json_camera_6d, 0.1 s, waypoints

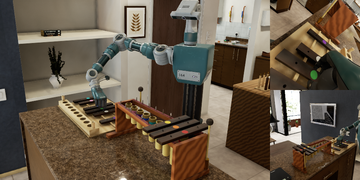R -206 118 1639, -1 95 32, 55 27 -79, 16, tips 15 24 124, 15 67 125, 7 44 73, -10 40 65, -21 39 59. Base. Camera 663, 1 -95 -32
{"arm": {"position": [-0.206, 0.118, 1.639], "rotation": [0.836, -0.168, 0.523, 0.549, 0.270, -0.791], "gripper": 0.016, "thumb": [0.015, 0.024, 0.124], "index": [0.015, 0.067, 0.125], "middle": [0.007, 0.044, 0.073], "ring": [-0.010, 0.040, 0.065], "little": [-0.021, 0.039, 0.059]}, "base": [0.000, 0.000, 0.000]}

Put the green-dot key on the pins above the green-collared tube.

{"arm": {"position": [-0.206, 0.117, 1.639], "rotation": [0.836, -0.168, 0.522, 0.549, 0.270, -0.791], "gripper": 0.001, "thumb": [0.016, 0.042, 0.119], "index": [0.017, 0.052, 0.121], "middle": [0.007, 0.043, 0.071], "ring": [-0.010, 0.040, 0.063], "little": [-0.020, 0.039, 0.056]}, "base": [0.000, 0.000, 0.000]}
